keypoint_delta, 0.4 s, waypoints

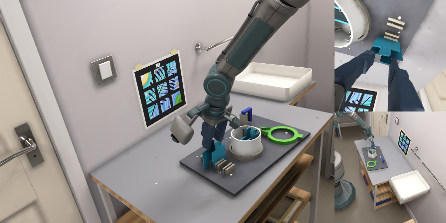R 45 516 783, -20 95 25, -78 0 -62, 38. Camera 619, -7 44 90, 99 17 0

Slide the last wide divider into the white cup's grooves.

R500500500470501476529501523
